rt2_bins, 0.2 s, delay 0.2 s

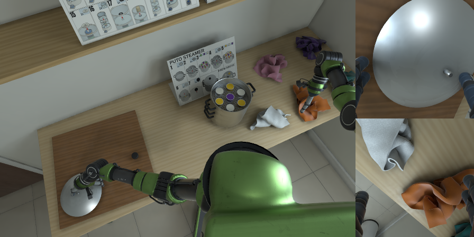R 695 -172 181, 7 0 -100, 100 0 7, 126, tips 0 -75 146, 12 74 147, -12 74 147. L 33 830 58, -18 23 -96, -58 76 29, 125, tips 0 72 145, 12 -70 147, -12 -71 147. Base. Camera 13 306 1131, 41 13 -90, 21 -98 -5

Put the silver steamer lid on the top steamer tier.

0 128 128 128 128 128 128 0 128 128 128 128 128 128 128 128 128 128 128 128 128 128 128 2 128 128 128 128 128 128 128 128 128 128 128 128
